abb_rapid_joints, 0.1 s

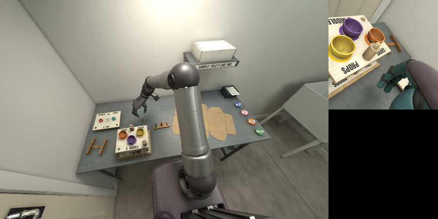R joints -6 43 10 83 33 66 -116, 508 220 169, -1 0 -100, -41 91 0, 39, tips 15 20 125, 23 74 126, 7 74 126, -10 40 66, -21 39 59. Torso joints 726. Base. Camera 18 141 786, 62 -11 -78, -17 -98 0
MoveAbsJ [-6.5,43.0,10.4,82.8,32.7,65.8,-115.8], vmax, fine, tool0;
g_MoveTo 38.6;
Set_thumb [14.8,20.3,124.5];
Set_index [23.2,73.9,125.9];
Set_middle [6.5,73.9,125.8];
Set_ring [-10.1,40.0,65.8];
Set_little [-21.3,39.3,59.2];
Set_torso [726.2];
Set_base [0.0,0.0,0.0];

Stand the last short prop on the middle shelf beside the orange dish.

MoveAbsJ [-6.4,51.6,9.3,76.3,34.5,61.7,-115.2], vmax, fine, tool0;
Set_thumb [14.8,20.4,124.5];
Set_middle [6.5,74.3,125.8];
Set_ring [-10.2,39.9,65.8];
Set_little [-21.0,39.3,59.2];
Set_base [0.0,0.1,0.0];
